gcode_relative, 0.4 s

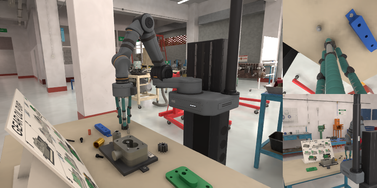R 420 -109 840, -1 0 -100, 100 0 -1, 32. Base. Camera 815 610 1139, -56 -80 -19, -82 58 -3

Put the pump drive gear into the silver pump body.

G91 G1 X0.1 Y-0.1 Z0.7 A0.1 B-0.4 C0.0 S7.0
